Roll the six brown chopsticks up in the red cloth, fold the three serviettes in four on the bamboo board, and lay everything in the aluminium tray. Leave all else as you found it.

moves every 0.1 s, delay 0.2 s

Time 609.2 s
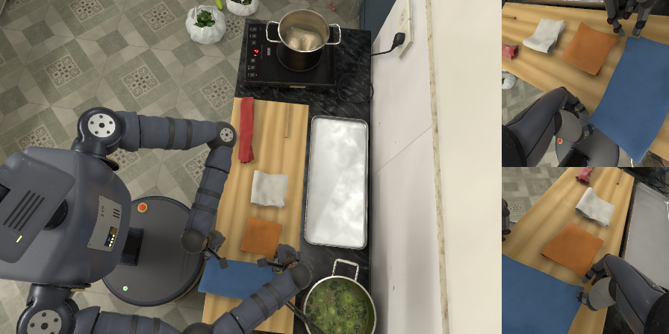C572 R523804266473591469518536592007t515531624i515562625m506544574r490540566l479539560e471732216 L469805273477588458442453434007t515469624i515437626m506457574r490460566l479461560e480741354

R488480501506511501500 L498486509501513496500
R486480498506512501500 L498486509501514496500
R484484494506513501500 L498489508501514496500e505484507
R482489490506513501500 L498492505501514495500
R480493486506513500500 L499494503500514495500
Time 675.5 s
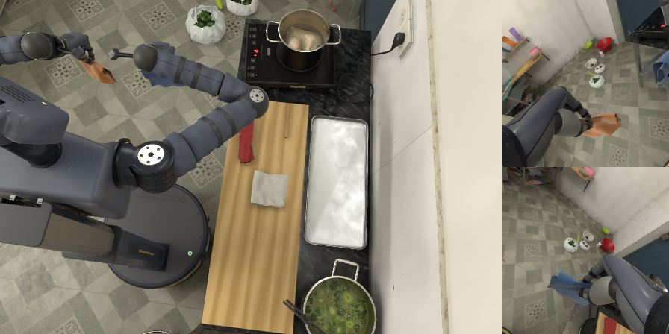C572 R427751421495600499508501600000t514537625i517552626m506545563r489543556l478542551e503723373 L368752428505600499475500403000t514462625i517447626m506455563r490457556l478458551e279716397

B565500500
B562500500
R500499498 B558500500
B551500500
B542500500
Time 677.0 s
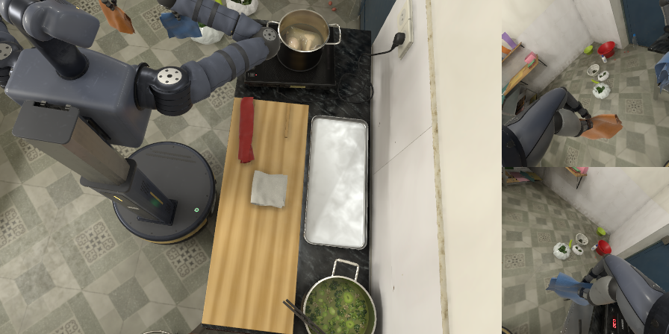C572 R440752474495600499514502599000t514537625i517552626m506545563r489543556l478542551e512723423 L381752485505600498470500405000t514462625i517447626m506455563r490457556l478458551e290716457

L500499499500501500500 B500500451
R501500500 L501500500 B500500446
L501500500 B500500441
B500500436
B500500431
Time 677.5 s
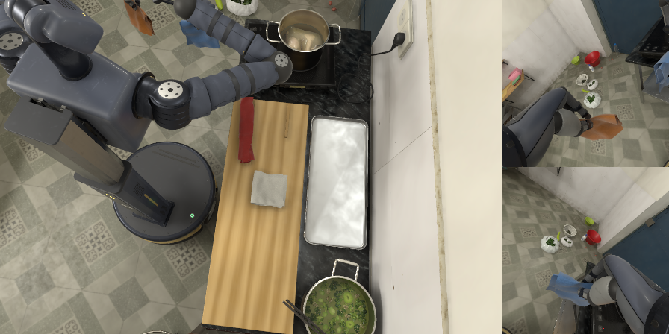C572 R459752464495600500531501595000t514537625i517552626m506545563r489543556l478542551e520723402 L403752485504600497452500412000t514462625i517447626m506455563r490457556l478458551e307716472

B500500427
B500500424
B500500421
R500500499 B500500419
B500500417
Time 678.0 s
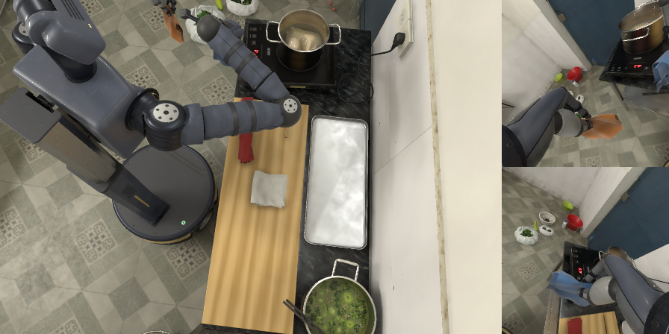C572 R483752442495600502555501583000t514537625i517552626m506545563r489543556l478542551e526723367 L435752477503600496431500428000t514462625i517447626m506455563r490457556l478458551e338716491

B500500416
B500500415
L500500499 B500500415
B500500416
B500500417
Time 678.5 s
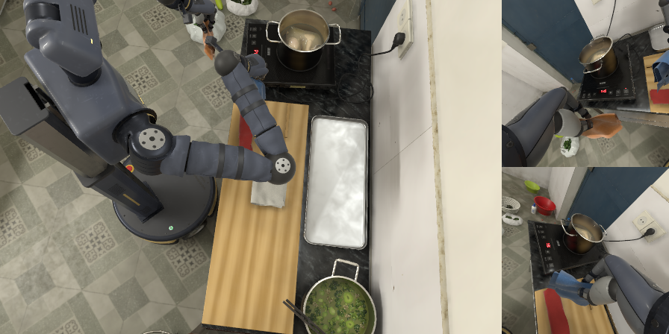C572 R503752409496600503578501562000t514537625i517552626m506545563r489543556l478542551e520723325 L468752457502600496412500453000t514462625i517447626m506455563r490457556l478458551e380716501

B500500418
B500500421
B500500424
B500500427
B500500431
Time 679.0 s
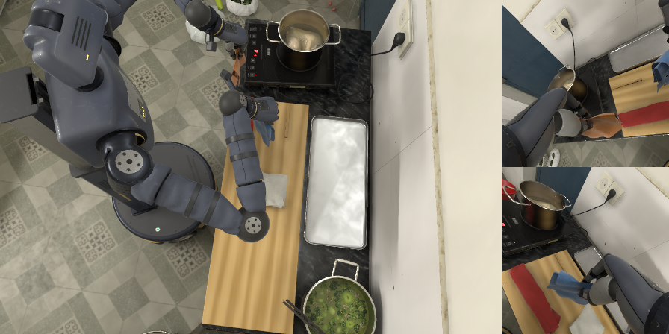C572 R511752373497600504594501535000t514537625i517552626m506545563r489543556l478542551e502723287 L492752430500600495402500482000t514462625i517447626m506455563r490457556l478458551e422716498

B500500436
L500499501 B500500441
B500500446
B500500451
R500499501 B500500457
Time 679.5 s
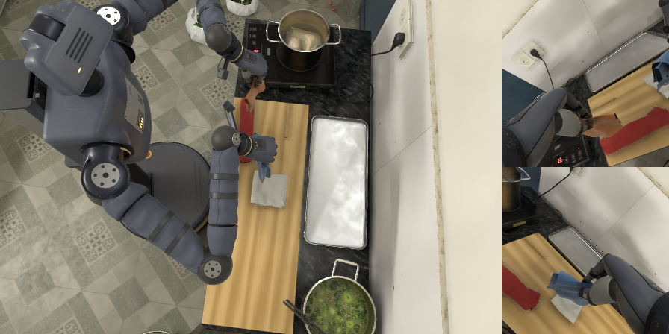C572 R510752344498600505599501512000t514537625i517552626m506545563r489543556l478542551e479723262 L505752403499600495400500507000t514462625i517447626m506455563r490457556l478458551e455716485

B500500464
R500500501 L499500501 B500500471
B500500477
R500500501 B500500484
L500500501 B500500491
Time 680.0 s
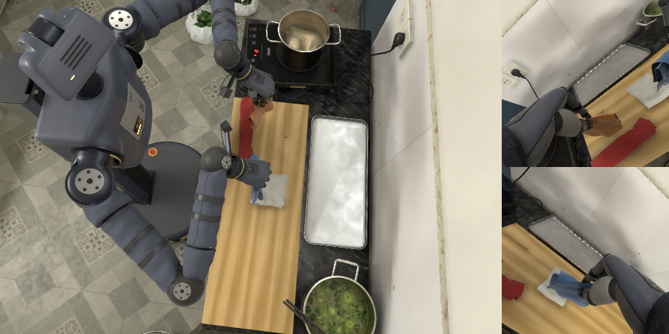C572 R506752327499600505600501497000t514537625i517552626m506545563r489543556l478542551e462723250 L509752387499600495402500521000t514462625i517447626m506455563r490457556l478458551e472716474

R500500501
hold
hold
hold
hold
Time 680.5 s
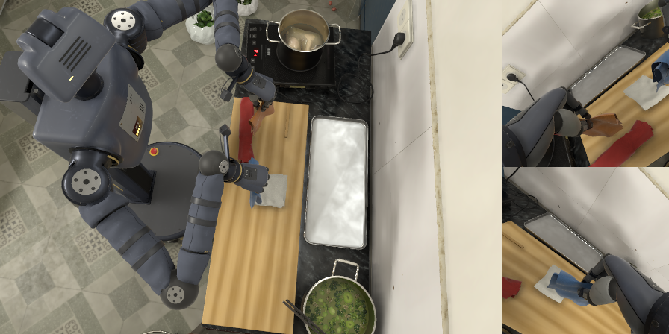C572 R505752325499600505600501495000t514537625i517552626m506545563r489543556l478542551e459723248 L510752384499600495403500523000t514462625i517447626m506455563r490457556l478458551e476716472

hold
hold
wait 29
R501500500 L501500500
R505501497500500498500 L506501500499500498500
R511502495501499496500 L512502500498499496500
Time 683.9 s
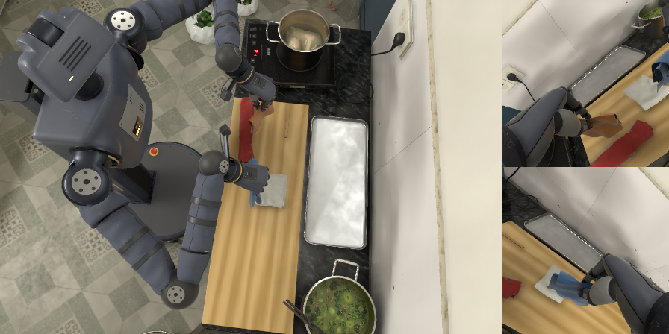C572 R505752325499600505600501495000t514537625i517552626m506545563r489543556l478542551e459723248 L510752384499600495403500523000t514462625i517447626m506455563r490457556l478458551e476716472

R518503492502499493500 L519503500498499494500
R524504489502499491500 L525504500497498492500
R526505487503499491500 L528504500496498492500
R526505488503499491500 L528505500496498492500
R526504488503499490500 L528504500496498491500
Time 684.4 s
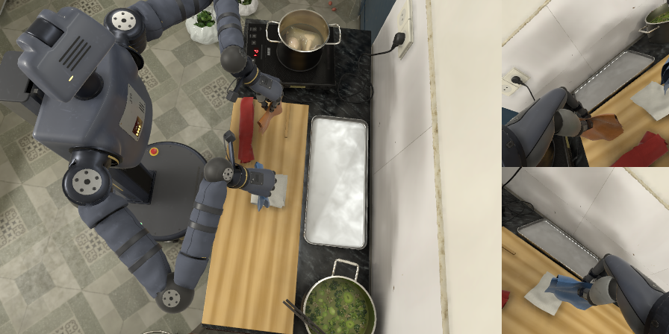C572 R513753322508599507600492496000t514537625i517552626m506545563r489543556l478542551e455725245 L518753384507599492403509521000t514462625i517447626m506455563r490457556l478458551e475718472

R526505488502499490500 L528505500496499491500
R526505488502499490500 L528505500497499491500e500506498
R526505489502499490500 L528505500497498491500e501504498
R527505490502499491500 L528504499497498491500e501507497
R527506491502500491500 L527506500497499492500
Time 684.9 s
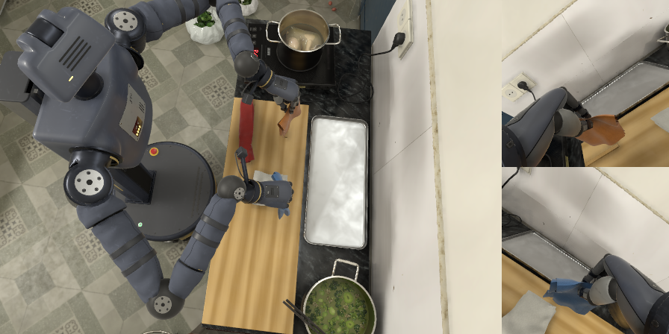C572 R528756315525596512597476498000t514537625i517552626m506545563r489543556l478542551e449729241 L534756384522596486405525517000t514462625i517447626m506455563r490457556l478458551e474722472

R527507492501500491500 L528506500497499492500
R527507493500500492500e502505503 L528507500498500492500
R527507493500500492500 L528507499499500492500
R527507493500500492500 L528507499499500492500
R527508494499500493500 L528507499499500493500
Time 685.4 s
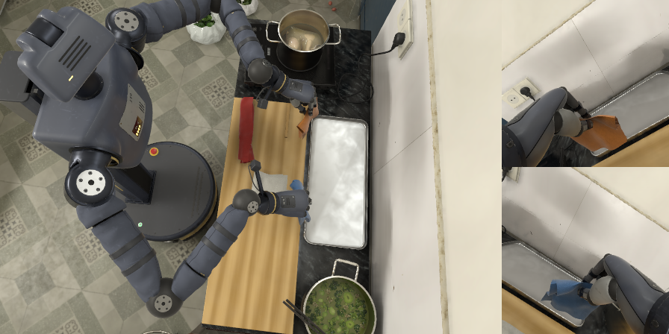C572 R543759311539591514592461498000t514537625i517552626m506545563r489543556l478542551e449732242 L550759383537591482409539514000t514462625i517447626m506455563r490457556l478458551e475727469

R528507495499500493500 L528507499499500493500
R528507494500500493500 L528507499499500493500e506508488
R528507494500500492500 L528508499499499492500e506507488
R527507494499500492500 L528507499499499492500e505510486
R527507494499500493500 L528508499499500493500
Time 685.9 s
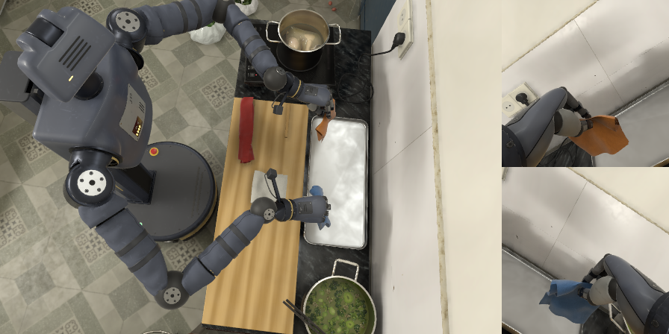C572 R559763307551585514586449499000t514537625i517552626m506545563r489543556l478542551e452737247 L566763383548586481415551514000t514462625i517447626m506455563r490457556l478458551e478732464

R527508495499501493500 L528508499499500493500
R527510495500501493500 L527509499499500493500
R527510495500500493500 L527510499499500493500
R527511495499500493500 L527511498499500493500
R526512497499500493500e511514525 L526512497499500493500
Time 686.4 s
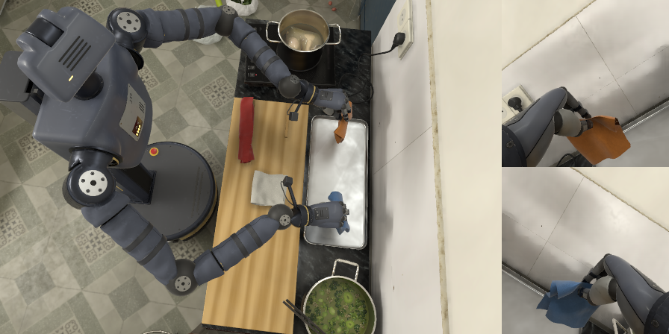C572 R573766305560579513579439500000t514537625i517552626m506545563r489543556l478542551e457743255 L581766382558579480422561513000t514462625i517447626m506455563r490457556l478458551e480738455

R526513497499500493500e511516528 L526513498499500493500
R526513497500501493500e510518534 L526514498500499493500
R525514497500501494500e510519541 L525513498500499494500
R520512498499500495500 L519511498499500495500
R513510499499500497500 L513509499
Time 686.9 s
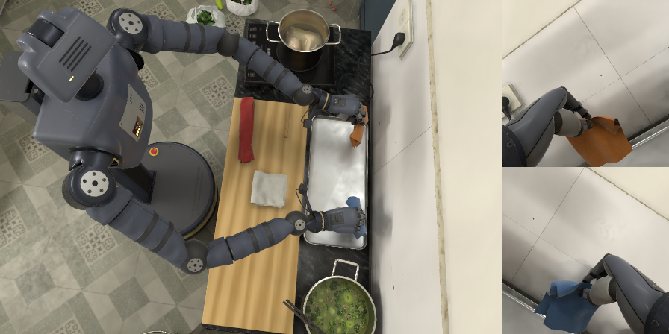C572 R589773302570570512571429500000t514537625i517552626m506545563r489543556l478542551e463751270 L597773381568570479431571512000t514462625i517447626m506455563r490457556l478458551e482747440

R506504499 L506506499e500504484
R501501500500501499500 Le500500495
hold
hold
hold
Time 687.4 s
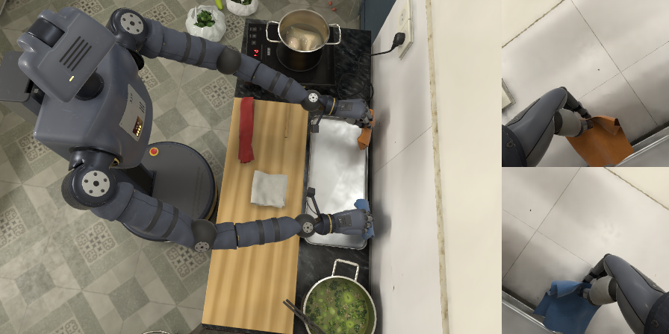C572 R596777301574567511567426501000t514537625i517552626m506545563r489543556l478542551e466755283 L604777380571567478434574511000t514462625i517447626m506455563r490457556l478458551e482751428

R500499500
hold
L500499500
L500499500500500499500
hold
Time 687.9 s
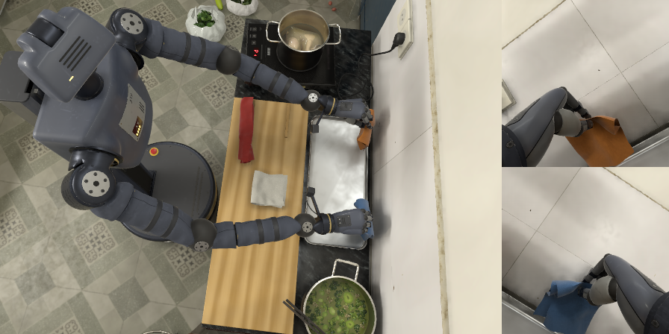C572 R596777302574567511567426501000t514537625i517552626m506545563r489543556l478542551e466755283 L604777380571567478434574511000t514462625i517447626m506455563r490457556l478458551e482751428

hold
hold
hold
hold
hold
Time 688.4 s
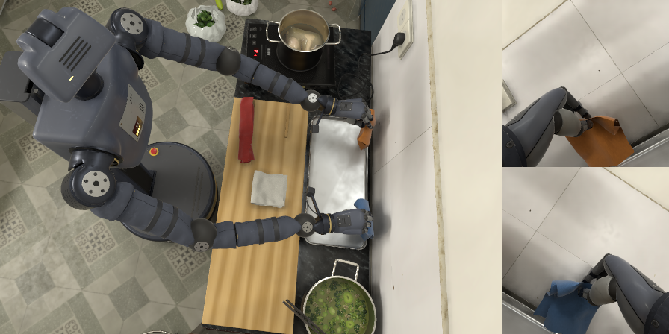C572 R596777302574567511567426501000t514537625i517552626m506545563r489543556l478542551e466755283 L604777380572566478434575511000t514462625i517447626m506455563r490457556l478458551e482752427

hold
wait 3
R499503500 L499502500
R498506500 L498506500500500501500
R497509500500500501500 L497510500
R497511500500500502500 L497511500501500501500
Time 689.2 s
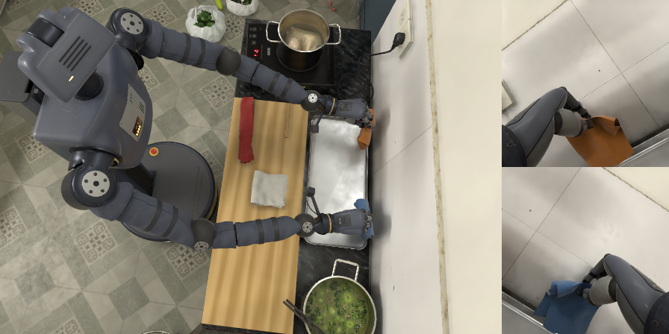C572 R596778302574567511567426501000t514537625i517552626m506545563r489543556l478542551e466756284 L604777380572566478434575511000t514462625i517447626m506455563r490457556l478458551e482752427

R496513500 L496513500501500502500
R495513501501500502500 L496513501500500502500
R494513501 L495512502500500502500
R494510500500500502500 L493510501500500502500
R492510501500500503500 L492509501500500502500
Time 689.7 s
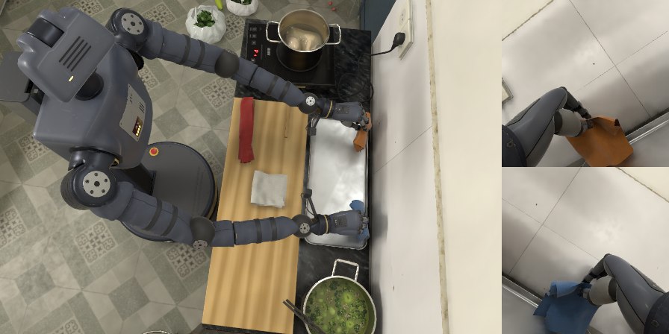C572 R594783302572568511568427501000t514537625i517552626m506545563r489543556l478542551e464758285 L602783380570568479432573512000t514462625i517447626m506455563r490457556l478458551e480754426

R491508500500500503500 L491509501500500503500
R490509501500500503500 L490508501501500503500
R490508501500500503500 L490508501501500504500
R490508502501500504500 L490509501500500504500
R491509501501500504500 L491509501500500503500
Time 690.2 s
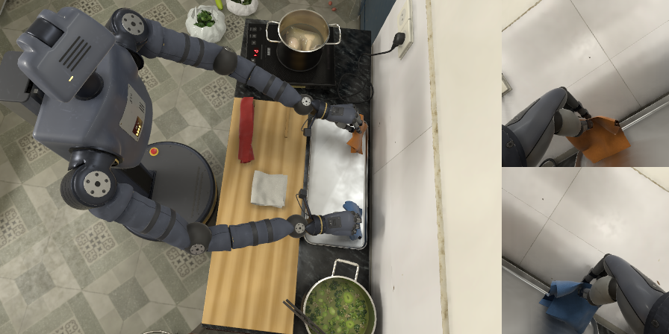C572 R590789302569571511572430500000t514537625i517552626m506545563r489543556l478542551e462759281 L598789381567571479429570512000t514462625i517447626m506455563r490457556l478458551e479755431

R491509501501500503500 L490510501500500503500
R491510501500499504500 L491510501500500504500
R491509501500499504500 L491509501501500504500
R491509500500500504500 L491508501501500504500
R491510501501500504500 L491510501500500504500
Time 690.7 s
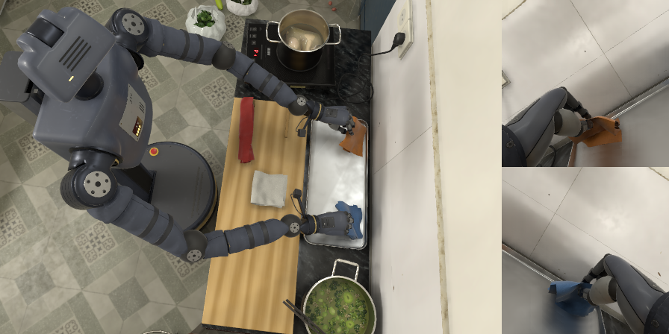C572 R584795303564576512577436500000t514537625i517552626m506545563r489543556l478542551e459759275 L592795381561576479424564512000t514462625i517447626m506455563r490457556l478458551e478755436

R491509501501500504500e499496491 L492510500500500504500
R492510501500500504500e499495492 L492511501501500504500
R492510500500500504500e500495493 L492510501501500504500
R492510501501500505500e500496494 L492510501500500505500
R493511501501500505500e500497496 L493510501500500505500
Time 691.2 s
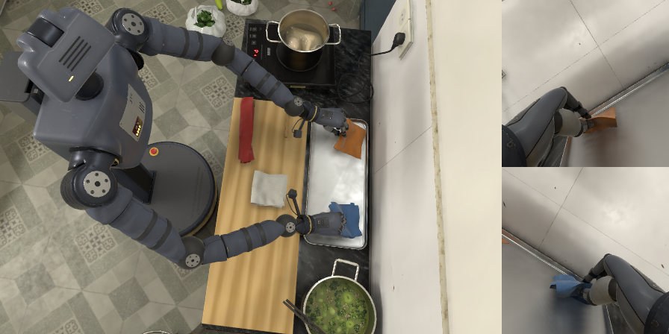C572 R579800303558580513581442499000t514537625i517552626m506545563r489543556l478542551e458757271 L587800382556581480420559513000t514462625i517447626m506455563r490457556l478458551e477755439

R493511501500500504500e500498497 L494511501501500504500
R494511500500500504500e500498497 L494511501501500504500
R495509500e500499498 L495509501500500503500
R496506500500500502500 L496506500
R498503501 L498503500500500501500
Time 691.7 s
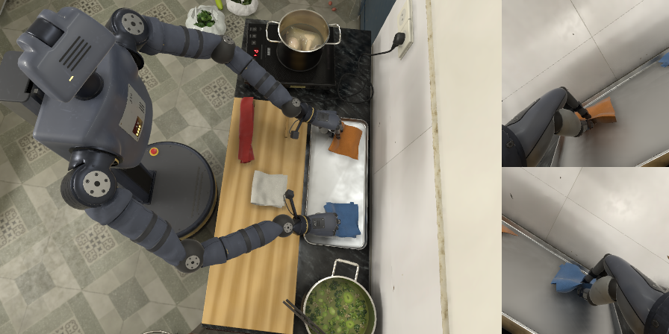C572 R575806304551585514586448499000t514537625i517552626m506545563r489543556l478542551e458756269 L583806382549585481415552513000t514462625i517447626m506455563r490457556l478458551e477754441

hold
L500500500
hold
hold
hold
hold
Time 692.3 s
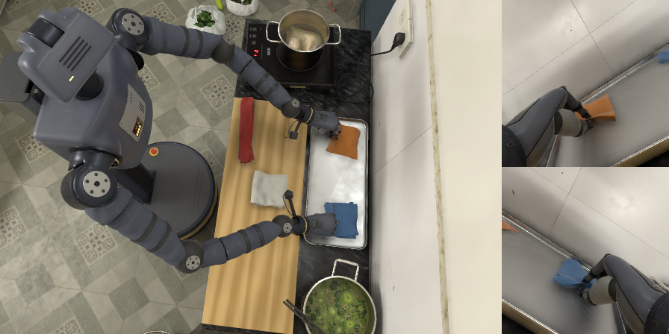C572 R574808304550586514587450499000t514537625i517552626m506545563r489543556l478542551e458756268 L582808382548586481415550513000t514462625i517447626m506455563r490457556l478458551e477754441

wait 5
R502496500500500499500 L502496500500500499500e502496501
R504492499500500497500 L504491500500500497500
R506487499500500495500 L506486500499500496500
R507483499499500495500 L507484499499501495500
R509481499499500494500 L509481499499500494500
R510482499499500494500 L510482499500500494500
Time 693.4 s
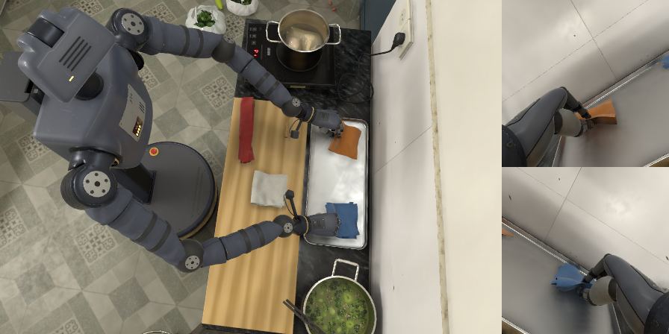C572 R576804304554583514584446499000t514537625i517552626m506545563r489543556l478542551e458756269 L584803382551584480417554513000t514462625i517447626m506455563r490457556l478458551e478753441

R510484499500500494500 L510483499500500494500
R511483499500500494500 L511483499499500494500
R510483499499500494500 L511483499499500494500
R511482499499500494500 L511483499499500494500
R511484499500500494500 L511483499500500494500
